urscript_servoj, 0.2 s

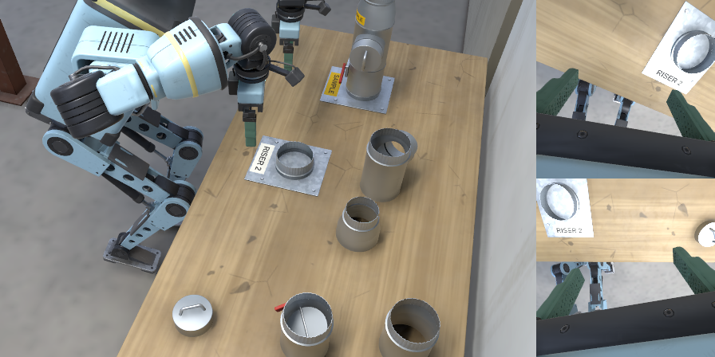R joints 30 120 27 110 126 -98 31, 394 -400 345, 0 0 -100, 0 -100 0, 110. L joints 138 6 -84 90 104 -97 86, 459 -43 235, 0 0 -100, 0 -100 0, 110. Torso joints 304. Base. Camera 466 -1251 1160, -3 65 -76, 100 5 1
servoj([0.5178, 2.0942, 0.4701, 1.9179, 2.1971, -1.7106, 0.5382]) # right
rq_move(0) # right
servoj([2.4004, 0.1105, -1.4737, 1.5788, 1.8134, -1.6892, 1.4946]) # left
rq_move(0) # left
set_torso([0.304])
set_base([0.000, 0.000, 0.0000])

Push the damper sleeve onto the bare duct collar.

servoj([0.5320, 2.0845, 0.4667, 1.9255, 2.1948, -1.7175, 0.5414]) # right
servoj([2.4038, 0.1085, -1.4722, 1.5856, 1.8152, -1.6900, 1.5036]) # left
set_base([0.036, 0.006, 0.0250])
